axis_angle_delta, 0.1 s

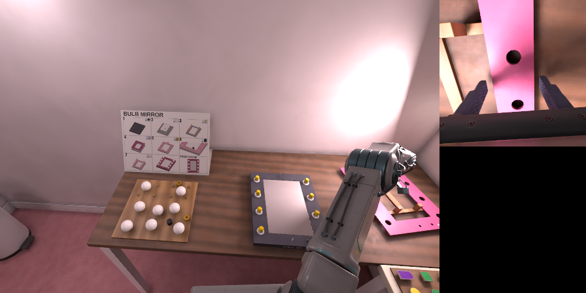R 520 -513 31, 0 0 -100, -10 99 0, 80. Base. Camera 8 147 781, 75 -2 -67, -2 -100 0

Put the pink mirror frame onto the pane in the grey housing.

position: 0.0 0.0 -0.5; rotation: -0.77 -0.64 0.03 0.2
base: 0.0 0.0 0.0
